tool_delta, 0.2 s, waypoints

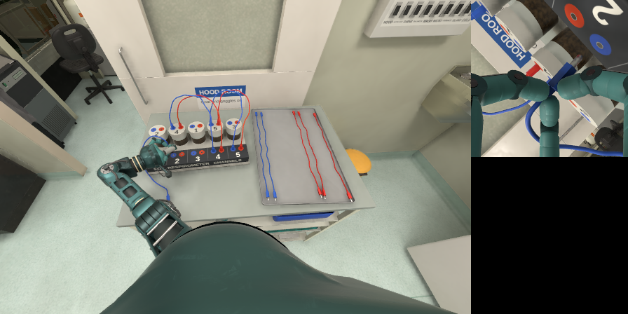R -286 592 481, 27 46 84, -92 38 9, 9, tips 0 -10 136, 15 9 134, -10 5 136. Base. Head -8 54. Camera 1570, 0 81 58, 100 0 0

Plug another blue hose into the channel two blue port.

R500500499500500500491t500502498i500500500m504498498 B500500500
